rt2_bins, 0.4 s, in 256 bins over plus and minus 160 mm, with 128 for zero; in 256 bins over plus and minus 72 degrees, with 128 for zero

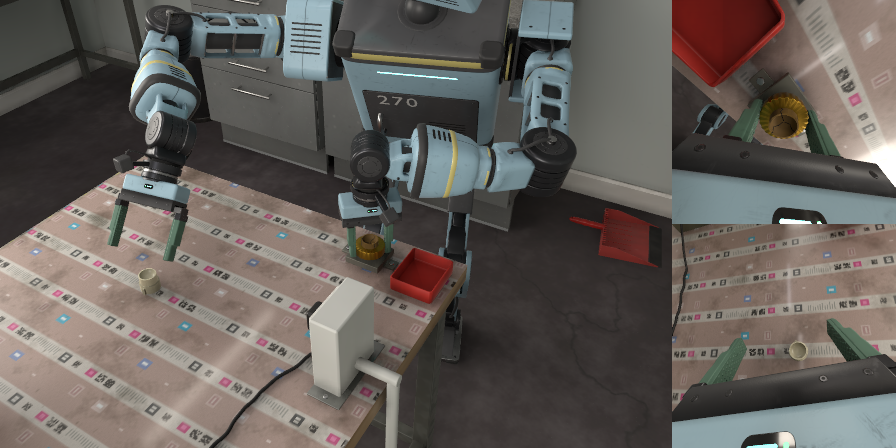R 698 -397 860, 68 -8 -72, -13 -99 -1, 110. L 510 -25 778, 0 0 -100, 41 -91 0, 57. Base. Camera 1436 194 1575, -76 -23 -61, -27 96 -3

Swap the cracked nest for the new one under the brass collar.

0 128 128 128 128 128 128 0 128 128 128 128 128 209 151 128 128 128
